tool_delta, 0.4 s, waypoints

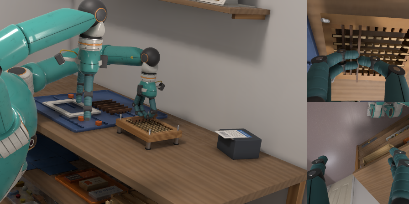R -133 368 1245, 0 100 0, -20 0 98, 126, tips 0 -75 146, 12 74 147, -12 74 147. L 30 567 1839, 2 100 2, 62 0 -78, 0, tips 0 9 129, 12 -7 130, -12 -7 130. Base. Camera 637, 3 26 96, 99 -11 0

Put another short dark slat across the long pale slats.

R500500500 L500500513500505501500t500482486i500515491m500514491 B500500500
